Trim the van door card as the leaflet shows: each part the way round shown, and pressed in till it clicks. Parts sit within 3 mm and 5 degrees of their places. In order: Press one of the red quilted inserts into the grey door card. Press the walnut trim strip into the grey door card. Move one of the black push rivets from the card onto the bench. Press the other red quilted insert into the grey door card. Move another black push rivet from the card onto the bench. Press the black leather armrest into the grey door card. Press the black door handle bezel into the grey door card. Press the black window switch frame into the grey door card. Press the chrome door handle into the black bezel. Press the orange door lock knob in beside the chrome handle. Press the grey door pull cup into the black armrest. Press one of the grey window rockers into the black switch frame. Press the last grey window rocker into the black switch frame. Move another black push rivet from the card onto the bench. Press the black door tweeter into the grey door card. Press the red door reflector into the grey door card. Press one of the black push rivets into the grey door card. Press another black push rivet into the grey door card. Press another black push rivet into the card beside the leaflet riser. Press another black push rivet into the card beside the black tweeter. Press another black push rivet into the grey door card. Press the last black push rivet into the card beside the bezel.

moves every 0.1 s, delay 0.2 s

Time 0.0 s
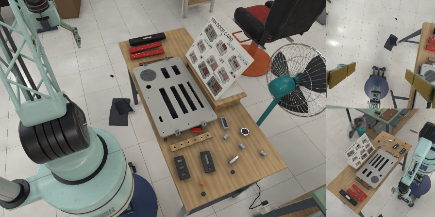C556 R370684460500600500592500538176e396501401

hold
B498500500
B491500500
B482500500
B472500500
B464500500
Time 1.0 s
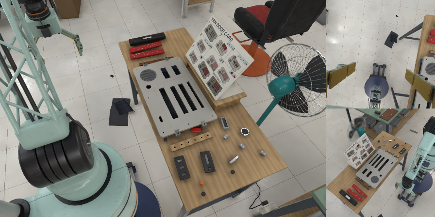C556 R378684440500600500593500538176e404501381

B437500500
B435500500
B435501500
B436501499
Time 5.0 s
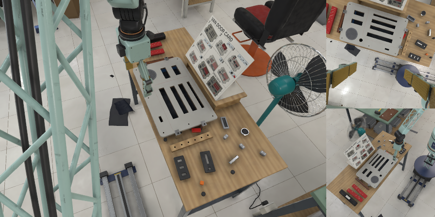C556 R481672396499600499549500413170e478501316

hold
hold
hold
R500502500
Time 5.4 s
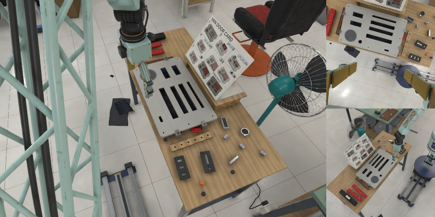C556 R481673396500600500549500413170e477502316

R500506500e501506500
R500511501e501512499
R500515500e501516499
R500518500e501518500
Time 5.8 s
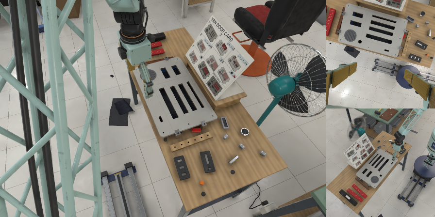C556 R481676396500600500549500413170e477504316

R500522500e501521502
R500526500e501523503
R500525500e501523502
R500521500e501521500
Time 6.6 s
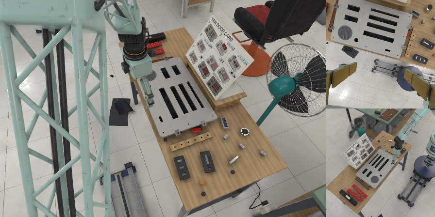C556 R481695396500600500549500413170e477522317

R500520500e501521500
R500521501e501521500
R500520500e501520500
R500519500e500519499
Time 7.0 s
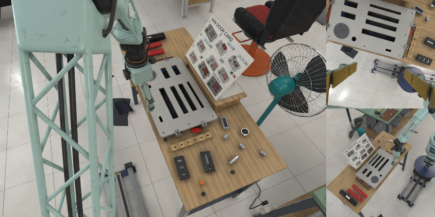C556 R481705396500600500549500413170e477532317

R500520500e501520500
R500520500e501520500
R500519500e501520499
R500519500e500520499
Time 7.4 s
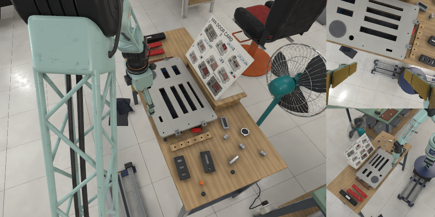C556 R481713396500600500549500413170e477540317

R500521500e501521500
R500522500e501521500
R500520500e501521500
R500520500e500521500
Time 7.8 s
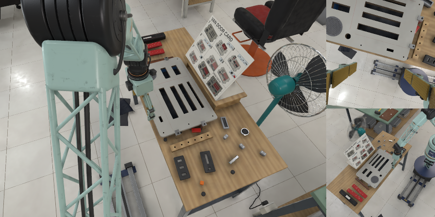C556 R481722396500600500549500413170e477549317

R500521500e500521500
R500522500e501522501
R500521500e501521500
R500520500e501520499
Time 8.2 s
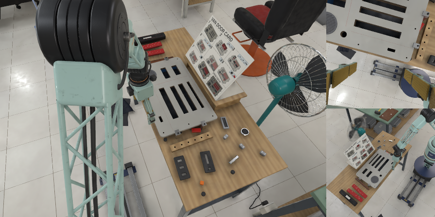C556 R481731396500600500549500413170e477559317

R500519500e500520499
R500516500e500518498
R500512500e500515497
R500508500e500510498
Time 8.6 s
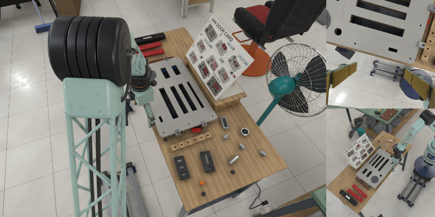C556 R481739396500600500549500413170e477567316

hold
hold
hold
hold
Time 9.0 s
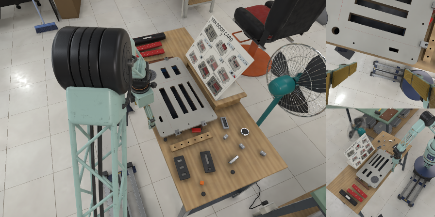C556 R481741396500600500549500413170e477570316

hold
R497501501503501494500
R494501502506501488500
R491501502508501485500
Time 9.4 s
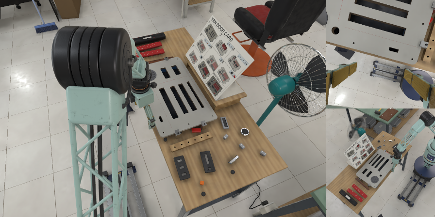C556 R481741396503600501548500412170e476569315

R494503502508501485500
R494504502508501485500
R495503502508501484500
R495504501508501484500
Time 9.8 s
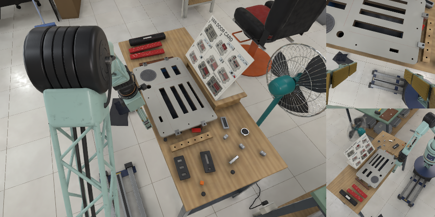C556 R478742397523596512547500412170e465568314

R496505502508501484500
R497506502508501483500
R496506502509501482500
R497507501510501479500
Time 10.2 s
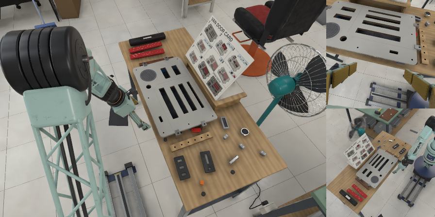C556 R477744398544587522545500411170e452571316

R497509502512501475500
R496511502512501474500
R496512502512502475500
R497516502510502478500
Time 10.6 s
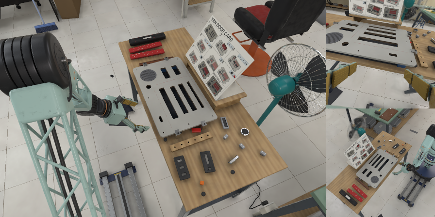C556 R476748398568565533543500410170e434584326

R496523502507501484500
R497526501504500490500
R499523500
R499516500
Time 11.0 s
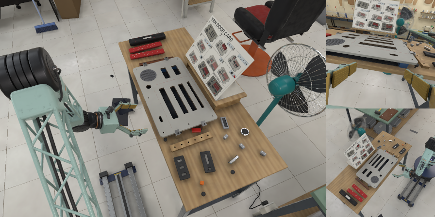C556 R475756399581545537541500409170e419605338

R500508500
hold
hold
hold
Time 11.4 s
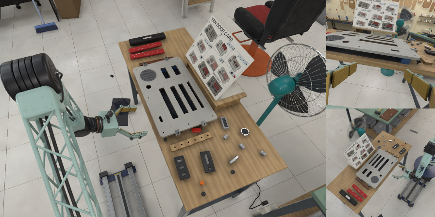C556 R475761399582543537542500409170e417610341

B498500500
B488500500
B473500500
B460500500
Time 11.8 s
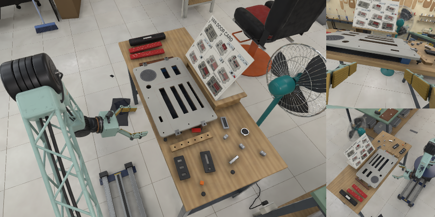C556 R475761397582544537541500409170e418609339

R500499499 B452501500
B451501500
B456500500
B467500500
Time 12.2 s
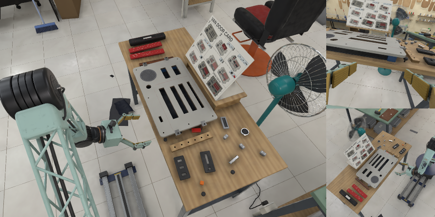C556 R482761379582544537542500409170e425609321

B482500500
hold
hold
hold
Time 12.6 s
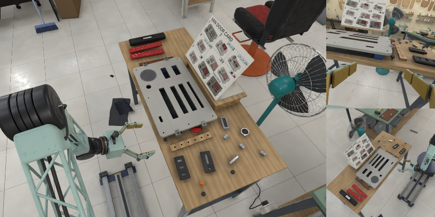C556 R486761370581544538542500409170e429609312

hold
hold
hold
R501487500500500500460
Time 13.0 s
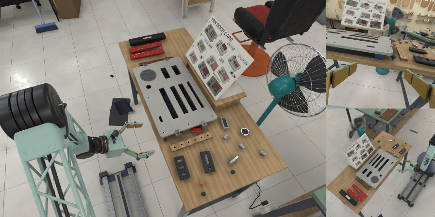C556 R486761371582544538542500409170e428609313

R503474499500500501460
R508465496498499505460
R512465494495499509460
R515469493493498513460
R515477494492496516471
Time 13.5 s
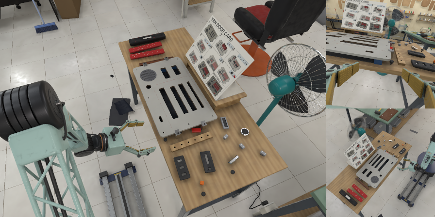C556 R488749370579548538543500410143e437593303

R516482494491493517500
R517486493489489519500
R518489492488485519500
R515491493489484517500
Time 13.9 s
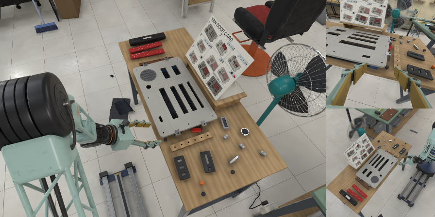C556 R496739366560571536553499415107e458572287

R512494494490483514500
R511497495491484511500
R509498496493486509500
R507498498494488507500
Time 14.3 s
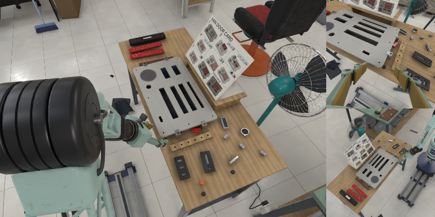C556 R501736364538585536570499429107e476561275

R506499497494489505500
R505500498495490504500
R505500498496491503500
R504500498496492503500
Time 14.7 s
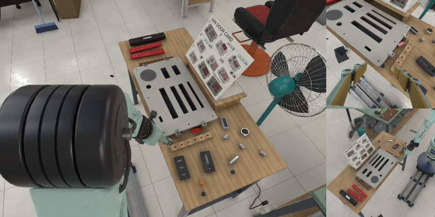C556 R504736362524591534582499443107e484558271

R504500498496492503500
R504500498496492502500
R504500498496492502500
R503500498496491502500
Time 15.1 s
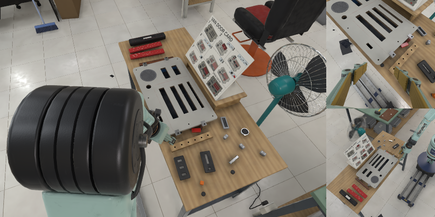C556 R506735362516594531589500454107e489558270

R504500498496491502500
R505501497496490502500
R505500497495488502500
R506500497494486502500
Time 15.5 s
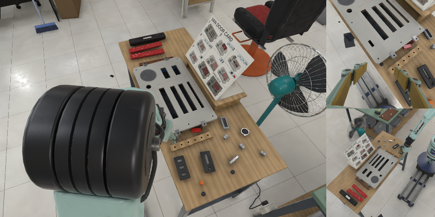C556 R508735361509596527595500468107e492558270

R507500497493484502500
R508500497492481501500
R509501496491479501500
R511502495490476500500
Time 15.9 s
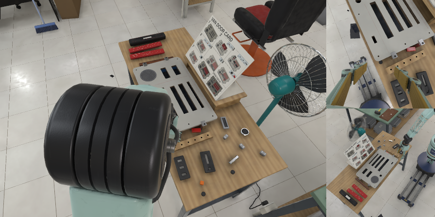C556 R510735360503598520599500488107e497559272

R513503494490476499500
R511504495491478499500
R509506496493483498500
R507509497496489498500
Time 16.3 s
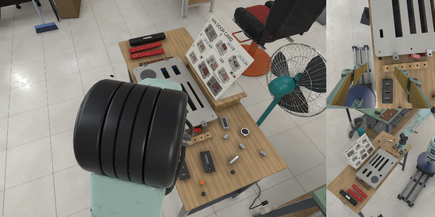C556 R515736357498600506597500523107e502563277

R504508498498495499500
hold
R501501500500500499500
hold
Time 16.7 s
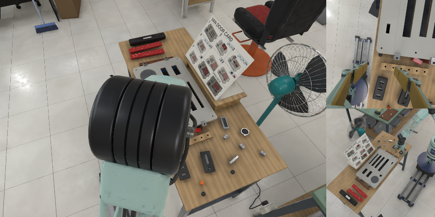C556 R518739356499600500593501537107e503565280

hold
B503500500
B510500500
B520500500
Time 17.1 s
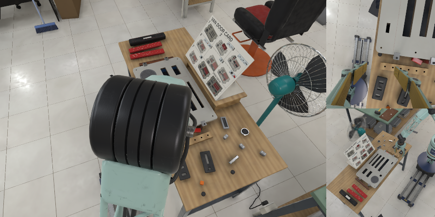C556 R518739356500600500593500537107e502565280

B531500500
B540500500
B549500500
B555499500
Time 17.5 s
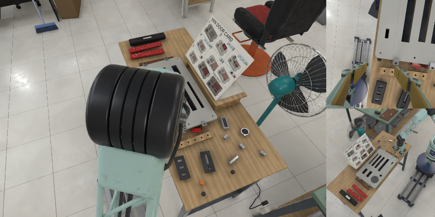C556 R514739365500600501593500537107e498565292

B559499500
B561500499
B562500499
B561500500
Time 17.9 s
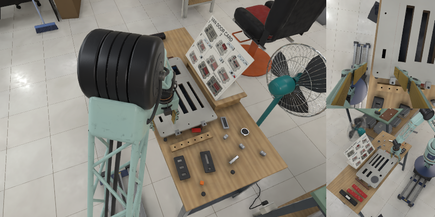C556 R505739388500600500593500537107e488565315

B557500500
B551500500
R500500499 B543500500
B535500500
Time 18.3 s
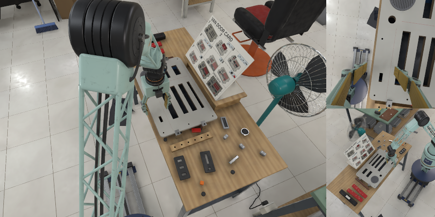C556 R495739412500600500593500537107e479565339

B525500500
B514500500
hold
hold
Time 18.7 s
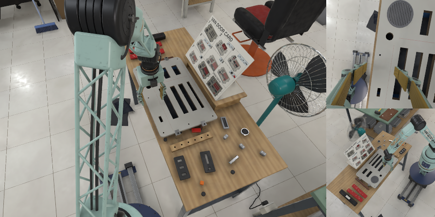C556 R490739426500600500593500537107e474565350

R512499505500500500500 B500500500
R525499512
R537500519
R543500521
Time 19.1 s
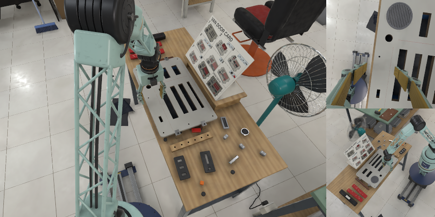C556 R493739427501600500593500537107e477567351

R547501523
R548502523
R543503521
R535507517
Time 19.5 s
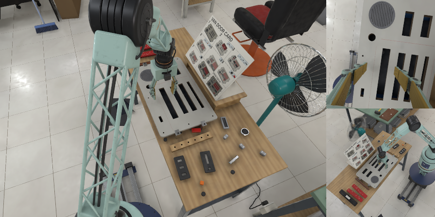C556 R512739437499600499593501537107e489574357

R522511511
R511513505
R503508501
hold
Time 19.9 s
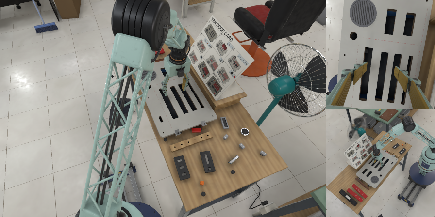C556 R525742443499600498593502537107e495580362

hold
hold
R502503498
R504506495500499500500
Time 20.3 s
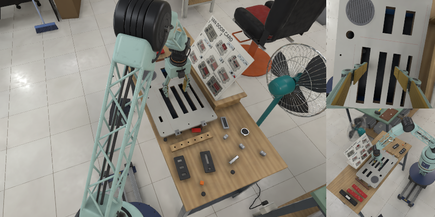C556 R526744443500600500593500537107e495579362

R504509494
R502510495
R501509497
R501508499
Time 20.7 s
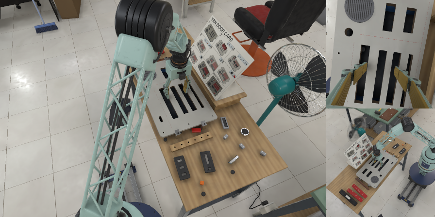C556 R527746441500600500593500538107e496580362

R500506500
R500505500
R499503500
R499504500
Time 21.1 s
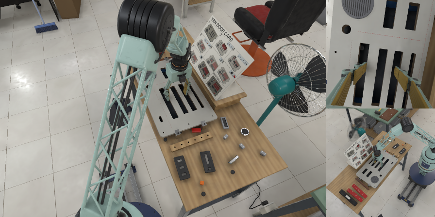C556 R527750440500600500593500538107e497581363

R498503499
R498503499
R497501499
R497500498
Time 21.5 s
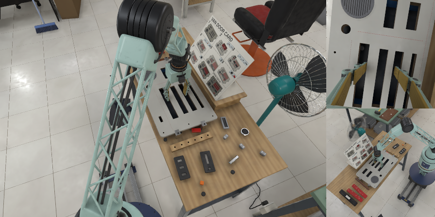C556 R527750440501600500593499538107e496582363

R496499498
R497499499
R498499499
hold
